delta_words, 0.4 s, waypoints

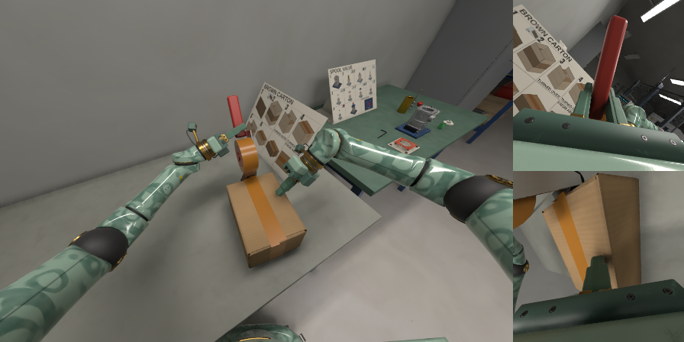R 77 442 336, -61 76 -23, 71 65 27, 0. L -51 308 502, 81 -29 50, 28 -57 -77, 22. Base. Head -3 46. Camera 570, 0 72 70, 100 0 0

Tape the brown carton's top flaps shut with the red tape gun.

R left 1 up 1 away 1 tipright 1 L left 24 up 66 away 15 tipaway 1 close 22 B500500500
